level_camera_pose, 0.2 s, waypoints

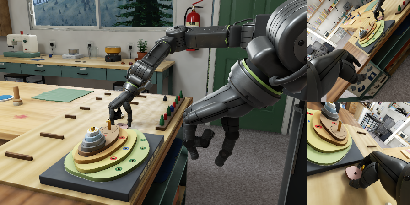R -111 332 804, 8 98 -19, -92 0 -38, 25, tips 13 10 105, 13 59 106, 5 37 59, -8 34 53, -18 33 48. L 80 184 331, 0 100 0, 87 0 -49, 14, tips 12 -21 104, 13 -58 106, 6 -37 62, -8 -34 55, -18 -33 50. Base. Camera 366, 0 30 96, 100 -1 0
R472583451508598481408500462025t500500500i500500500m500500500r500500500l500500500 L520546333500600500587500451014t500500500i500500500m500500500r500500500l500500500 B500500500

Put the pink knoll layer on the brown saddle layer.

R474582453511598482414500448010t500505500i500497499 Lm500500499
